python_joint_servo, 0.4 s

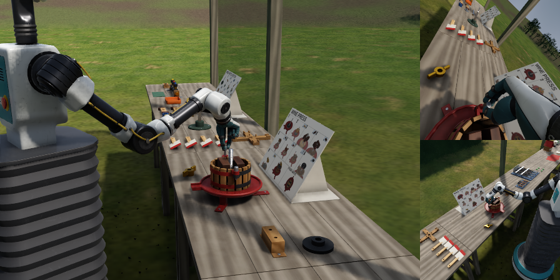R joints 42 -1 72 18 -78 -28, 646 -167 173, 5 2 -100, 86 50 5, 5, tips 16 34 124, 24 54 125, 6 56 125, -10 42 56, -22 41 51. Torso joints 438. Base. Camera -483 -1423 684, 62 74 -28, 76 -65 -1
arm.servo_j([0.737, -0.012, 1.258, 0.315, -1.368, -0.485])
arm.gripper.move(0.005)
arm.move_thumb(0.016, 0.034, 0.124)
arm.move_index(0.024, 0.054, 0.125)
arm.move_middle(0.006, 0.056, 0.125)
arm.move_ring(-0.010, 0.042, 0.056)
arm.move_little(-0.022, 0.041, 0.051)
torso.move(0.438)
base.move(0.000, 0.000, 0.000)

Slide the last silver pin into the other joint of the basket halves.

arm.servo_j([0.729, -0.011, 1.242, 0.318, -1.345, -0.494])
arm.gripper.move(0.000)
arm.move_thumb(0.017, 0.051, 0.118)
arm.move_index(0.022, 0.045, 0.121)
arm.move_middle(0.005, 0.047, 0.121)
arm.move_ring(-0.011, 0.042, 0.056)
arm.move_little(-0.021, 0.041, 0.051)
